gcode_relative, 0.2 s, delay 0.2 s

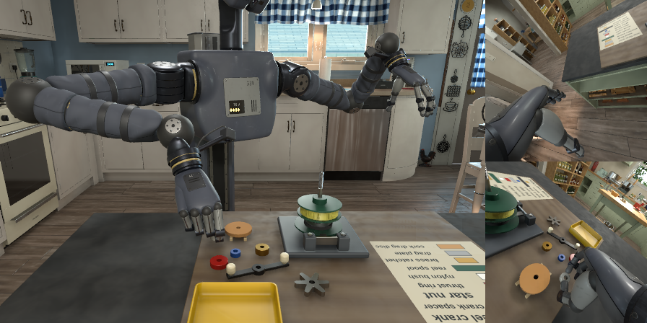R 475 -272 25, 3 17 -98, 98 -18 0, 8, tips 18 30 107, 18 62 108, 7 45 63, -10 43 55, -22 42 51. L 378 425 212, 0 0 -100, -100 0 0, 96, tips 15 12 123, 21 -106 124, 4 -106 125, -13 -107 122, -28 -104 102. Base. Camera 989 -514 344, -83 49 -28, 51 86 0

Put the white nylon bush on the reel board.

T1 G91 G1 X0.2 Y0.0 Z1.2 A0.0 B0.0 C0.0 S7.9
T1 M100 (thumb) 0.9 -5.0 2.1
T1 M100 (index) -1.0 7.0 3.0
